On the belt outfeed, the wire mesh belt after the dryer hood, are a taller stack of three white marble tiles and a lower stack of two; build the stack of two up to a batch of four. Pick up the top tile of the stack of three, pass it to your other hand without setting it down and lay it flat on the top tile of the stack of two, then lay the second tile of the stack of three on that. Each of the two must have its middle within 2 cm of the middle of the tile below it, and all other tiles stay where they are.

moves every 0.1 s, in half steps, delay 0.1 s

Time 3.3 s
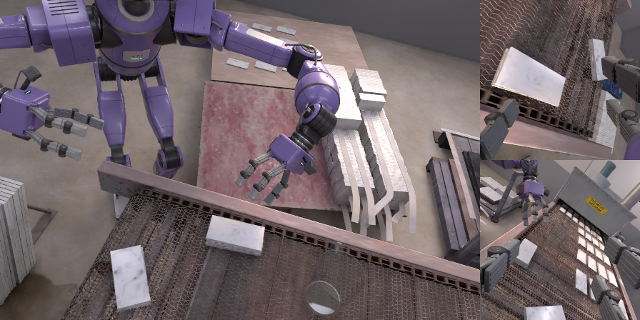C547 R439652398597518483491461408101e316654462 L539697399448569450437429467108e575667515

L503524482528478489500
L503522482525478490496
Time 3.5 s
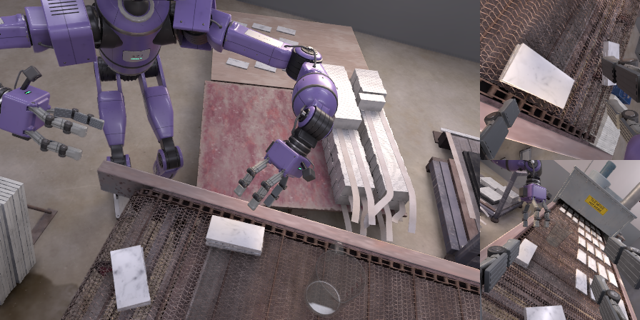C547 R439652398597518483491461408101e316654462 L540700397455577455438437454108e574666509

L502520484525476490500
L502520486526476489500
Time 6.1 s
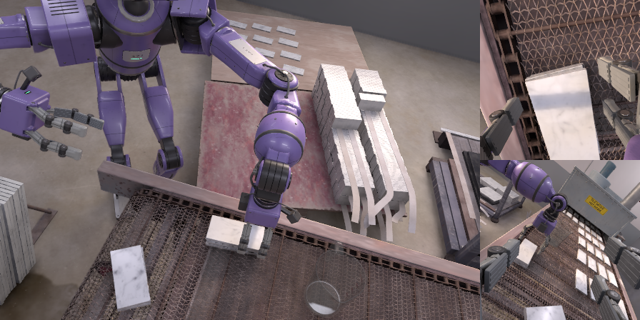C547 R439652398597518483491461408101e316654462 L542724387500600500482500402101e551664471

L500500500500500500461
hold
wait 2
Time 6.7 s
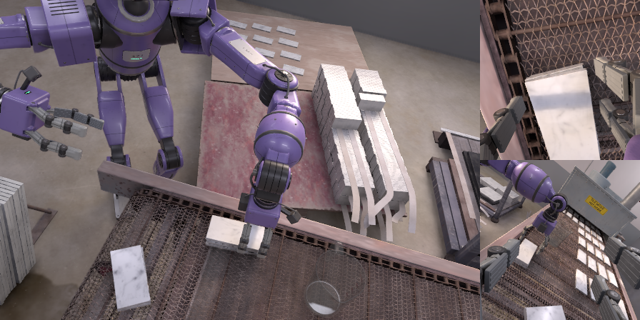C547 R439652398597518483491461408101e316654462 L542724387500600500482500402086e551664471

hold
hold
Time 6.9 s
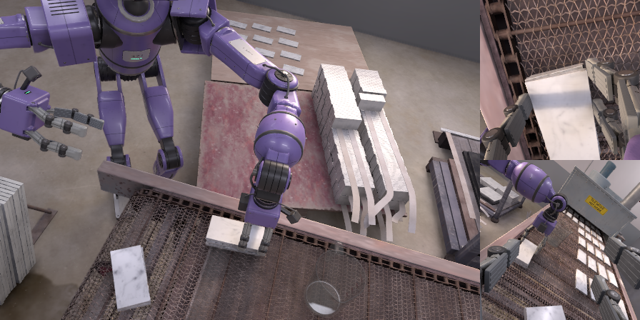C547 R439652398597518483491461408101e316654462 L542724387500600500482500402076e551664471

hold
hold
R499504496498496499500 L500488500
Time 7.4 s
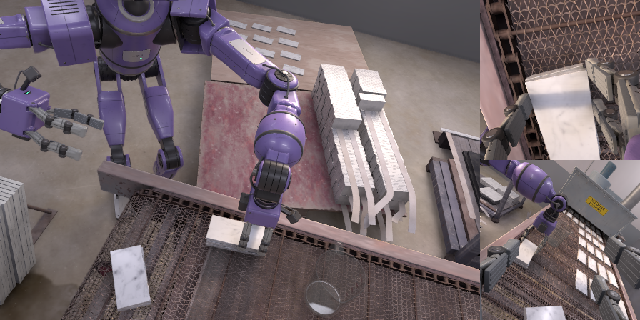C547 R439653398597518484492461408101e316654462 L542723387500600500482500402076e551664471

R495528474484484504500 L474440489489498501500
R494540463480482505500 L452440478483498501500
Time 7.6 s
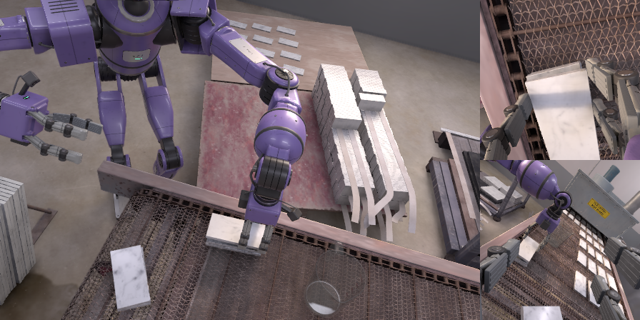C547 R439655396597518487496457410101e317655460 L541719387501600499483499402076e551662471

R492552452478486506500 L432452469479498502500
R493560444478494511500 L418464465477498502500
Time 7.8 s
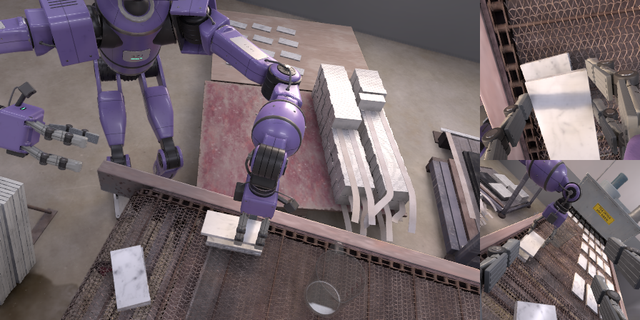C547 R438659392598519493503450413101e319656456 L536712384501600492484492402076e551659472

R496564441479502515500 L415468464477498502500
R499560444484510519500 L415470464476498504500
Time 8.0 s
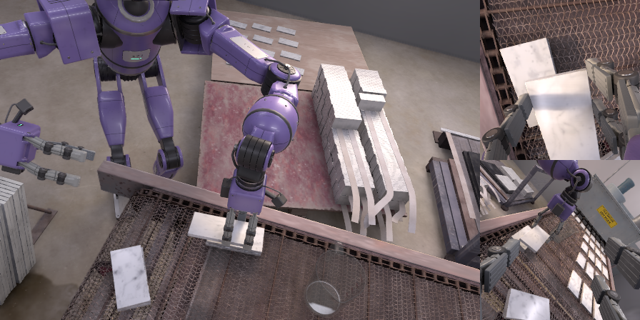C547 R437666385597522494508443418101e322660452 L527709380501599483485483403076e551659471

R502556449492520521500 L415474464476498504500
R504546457498526522500 L414478466479498502500
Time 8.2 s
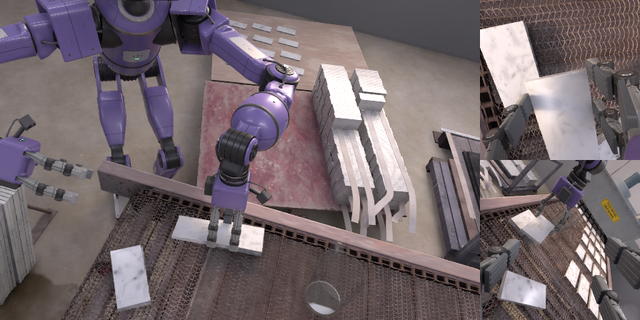C547 R438673379596528490510438422101e324662450 L517705376501596474486474404076e549659470

R507538467500530521500 L412478465479498502500
R507530473503530519500 L411478463479498502500
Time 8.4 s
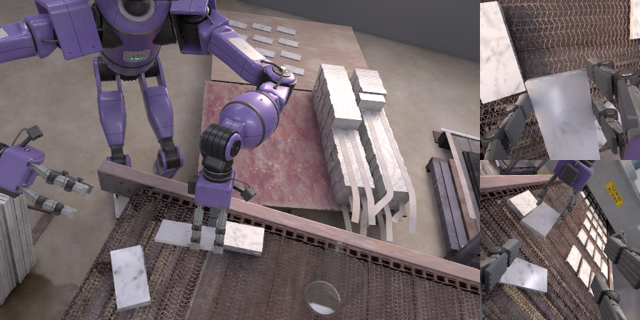C547 R438678374592535481508438422101e325659448 L508703372501594466487466407076e546659467

R508526477505530518500 L413478463481498503500
R510520480506530516500 L413478463482498503500
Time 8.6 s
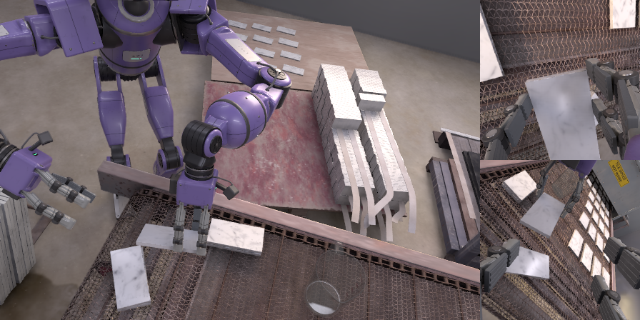C547 R439682371586542472504439420101e326654448 L498701368501591458488458410076e542659464

R511516484508528515500 L414476466485500502500
R509512490507524512500 L425478471487500501500e456490473
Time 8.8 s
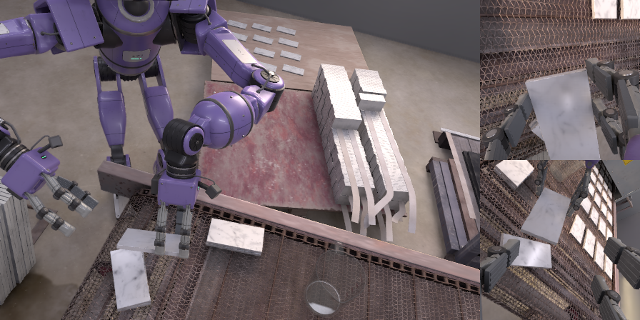C547 R440685368580548464499441419101e328651446 L488699364500588452489452413076e537659460

R508510492506520510500 L440480477489500501500e464488480
R506506493504514507500 L461486485493500502500
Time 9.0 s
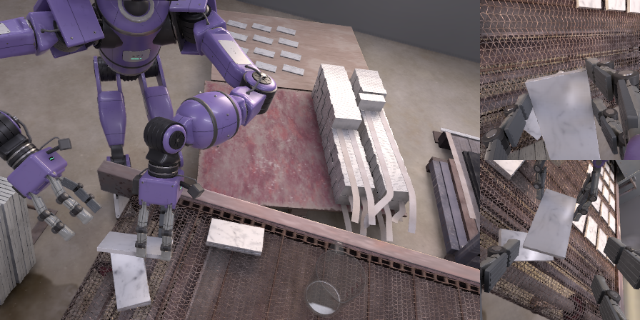C547 R441686367574553458494444418101e329650444 L479696360501585448489448415076e532658457

R503504497503508505500 L475490491
R502502501501504502500 L491494495
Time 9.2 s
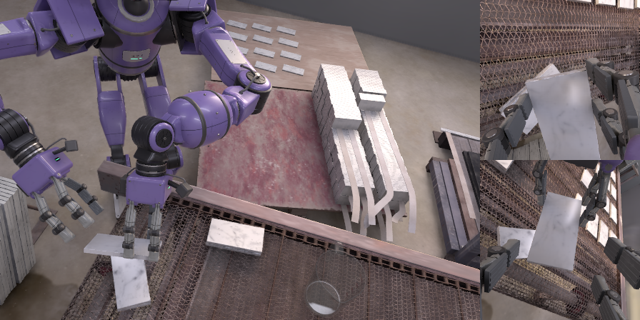C547 R442687366570556455491445417101e331650443 L474695358501584446489446416076e528657455

R502498501 L496496499499500502500
R500498500
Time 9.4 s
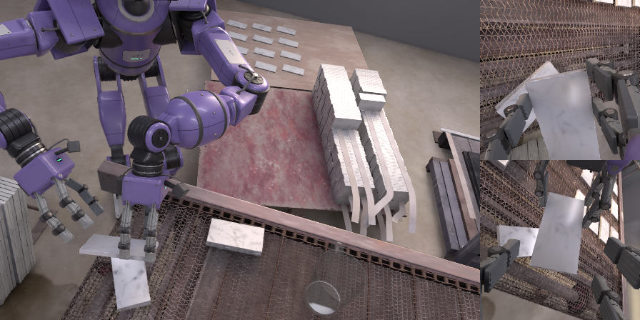C547 R442687366568557454490446417101e331650442 L473694358501584446490446417076e527657454

hold
R502502499
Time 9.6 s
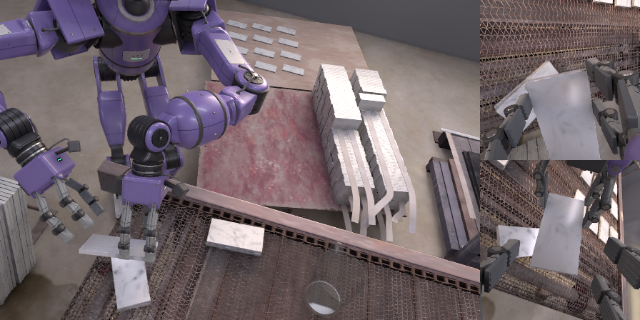C547 R442687366568557454490445417101e331650442 L473694358500584445490446417076e527657454

R515514492500502500500
R530526483501502498500
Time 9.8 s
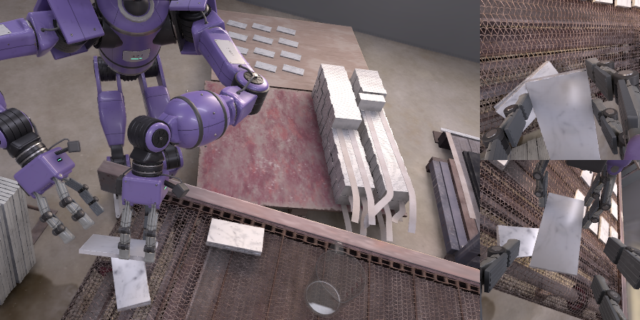C547 R443687366568557454490445417101e331651442 L473694358500584445490446417076e527657454

R536532477501502498500
R534530476
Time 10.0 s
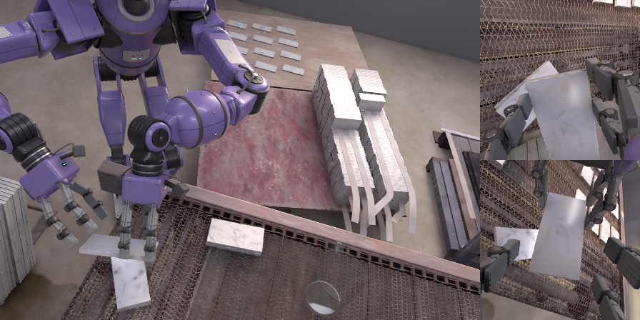C547 R446690364568557454489446417101e334654439 L473694358500584445490446417076e527657454

R525520484
R515512492
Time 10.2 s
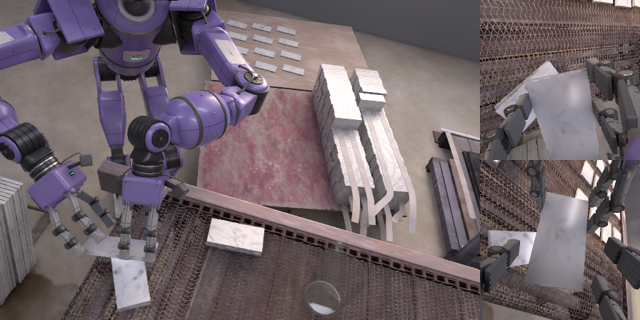C547 R450693361568557454488446417101e337658436 L473694358500584446490446417076e527657454

hold
hold
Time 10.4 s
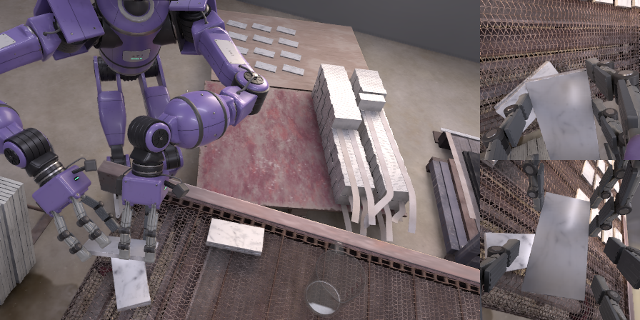C547 R452695360568557454488446417101e339660435 L473694358500584446490446417076e527657454

R500498500
R500500500500500500461
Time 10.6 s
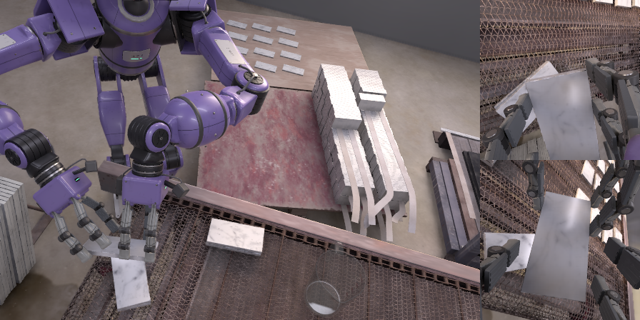C547 R452695360568557453488446417101e339660435 L473694358500584446490446417076e527657454

hold
R500500500 L499498502
hold
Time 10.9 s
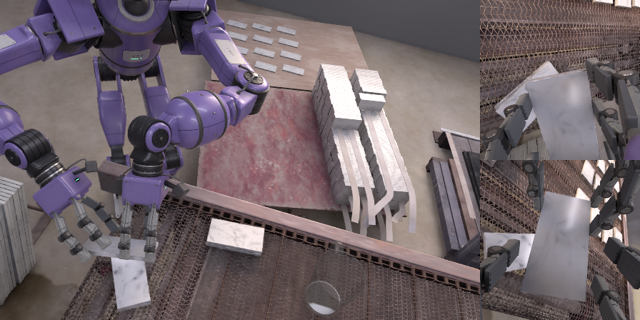C547 R452695360568557453488446417101e339660435 L473694358500584446490446417076e527657454

hold
hold
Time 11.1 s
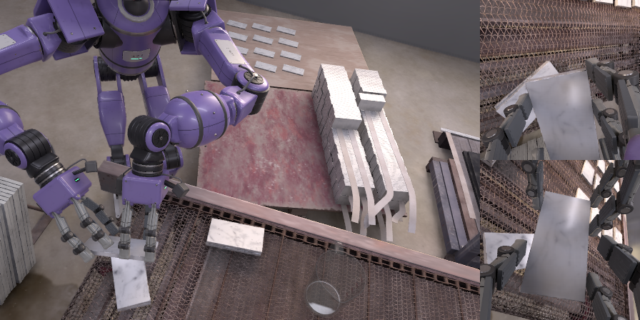C547 R452695360568557453488446417077e339660434 L473694358500584445490446417076e527657454

hold
hold
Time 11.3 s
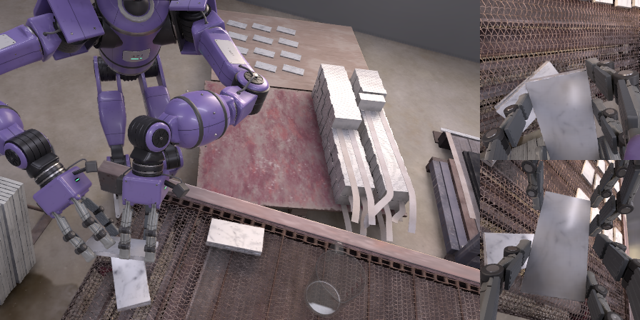C547 R452695360568557453488446417076e339660434 L473694358500584445490446417076e527657454

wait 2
L500500500500500500525
hold
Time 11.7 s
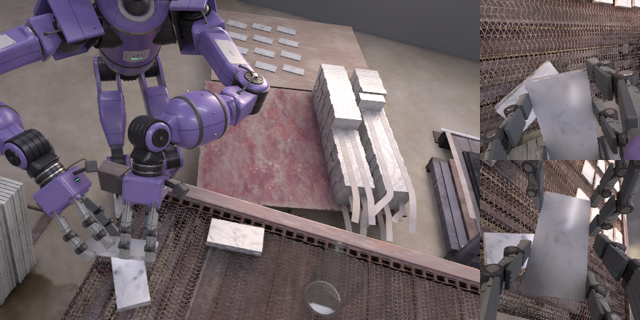C547 R452695360568557454488446417075e339660434 L473694358500584445490446417076e527657454

hold
hold
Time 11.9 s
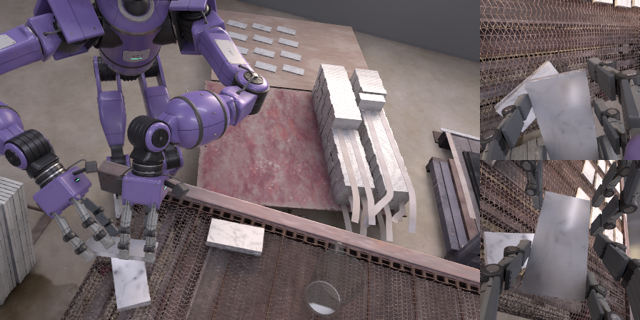C547 R451696360568557454488446417075e339660434 L473694358500584445490446417086e527657454

hold
hold
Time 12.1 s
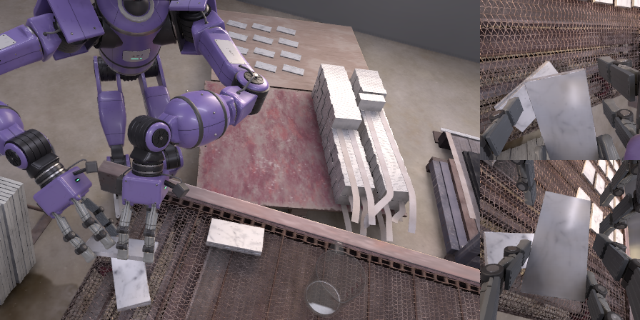C547 R452695360568557454488446417075e339660434 L473694358500584445490446417101e527657454

R498498501 L501496502
R492502500502502499500 L504490507
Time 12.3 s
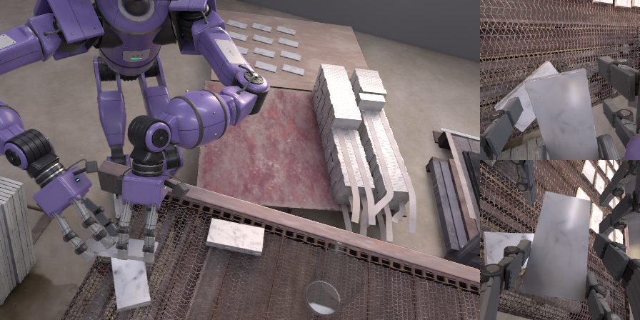C547 R452695360568557454488446417075e339660434 L473694358500584445490446417101e527657454

R488506499507510498500 L510482515
R492508500511518497500e500494500 L523476523
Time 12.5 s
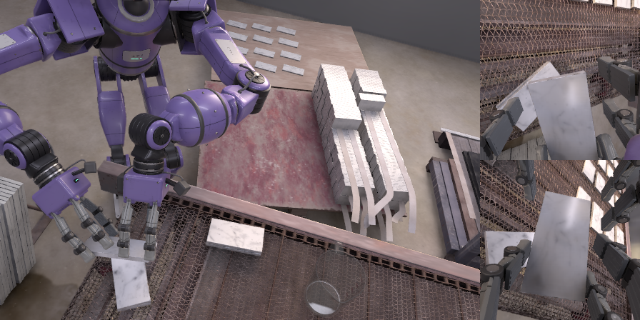C547 R450696360567558453487448416075e339660435 L474693359500584445490446417101e528657455

R498510501514522496500e505496495 L539476532503500497500
R503508503516526494500 L557482541510498493500
